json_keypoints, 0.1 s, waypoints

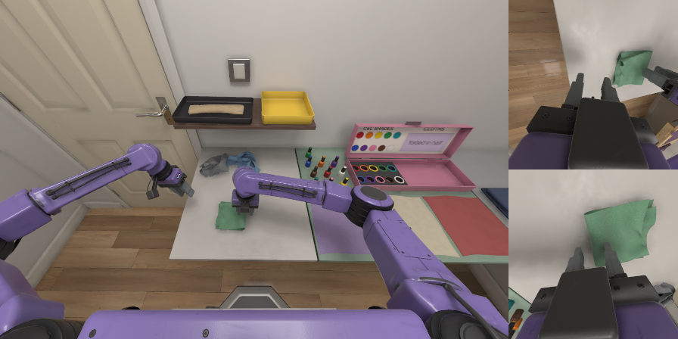R 440 37 45, 0 6 -100, 3 100 6, 40. L 485 266 115, 0 -30 -95, -19 -94 30, 35. Base. Head 0 50. Camera 127 0 679, 64 0 -77, 0 -100 0
{"right": {"points": [440.4, 29.6, 165.0, 439.7, 7.0, 43.4, 441.3, 66.4, 46.9]}, "left": {"points": [485.3, 301.6, 229.3, 479.6, 239.6, 123.0, 490.3, 291.5, 106.6]}, "base": [0.0, 0.0, 0.000], "head": [-0.001, 0.871]}

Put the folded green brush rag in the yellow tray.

{"right": {"points": [440.1, 37.4, 149.4, 440.0, 15.7, 27.7, 441.7, 75.1, 31.7]}, "left": {"points": [495.3, 285.2, 249.0, 488.4, 241.1, 134.2, 502.4, 294.1, 126.4]}, "base": [-0.3, 0.0, 0.000], "head": [-0.007, 0.870]}
